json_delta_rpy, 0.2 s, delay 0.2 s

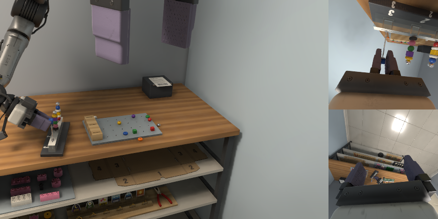R 632 -125 528, 0 0 -100, 0 -100 0, 94. L 31 99 103, 57 63 -53, -74 67 0, 13. Base. Camera 855 -385 610, -54 73 -43, 78 62 8

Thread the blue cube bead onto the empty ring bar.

{"left": {"grip": 0.00}}
